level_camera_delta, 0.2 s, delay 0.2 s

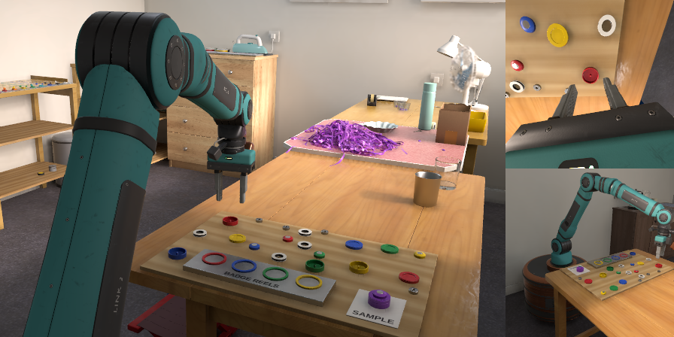R -43 426 1175, 0 100 0, -97 0 22, 49. Camera 508, 1 29 96, 100 -3 0

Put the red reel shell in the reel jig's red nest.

R500503500500500500500
